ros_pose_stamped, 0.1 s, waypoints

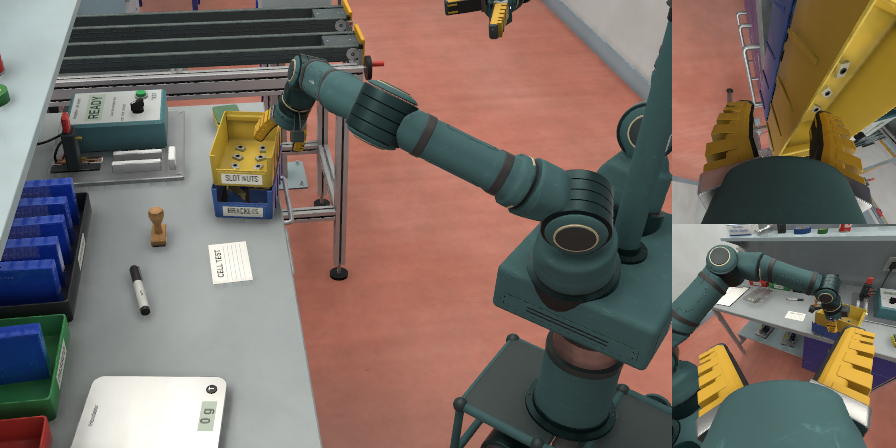R 419 -55 407, 30 91 -30, 95 -29 7, 87. L 725 161 134, 44 -2 -90, 72 60 34, 59. Camera -269 1322 982, 48 -66 -57, -80 -59 2
right_pose: {position: {x: 0.4187, y: -0.0551, z: 0.4074}, orientation: {x: -0.635, y: -0.494, z: -0.493, w: 0.331}}
right_gripper: {position: 0.0870}
left_pose: {position: {x: 0.7253, y: 0.1615, z: 0.1339}, orientation: {x: 0.435, y: 0.872, z: 0.093, w: 0.204}}
left_gripper: {position: 0.0586}

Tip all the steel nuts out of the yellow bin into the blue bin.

right_pose: {position: {x: 0.4186, y: -0.0553, z: 0.4074}, orientation: {x: -0.635, y: -0.494, z: -0.493, w: 0.331}}
right_gripper: {position: 0.0871}
left_pose: {position: {x: 0.7287, y: 0.1622, z: 0.1288}, orientation: {x: 0.433, y: 0.873, z: 0.094, w: 0.204}}
left_gripper: {position: 0.0569}
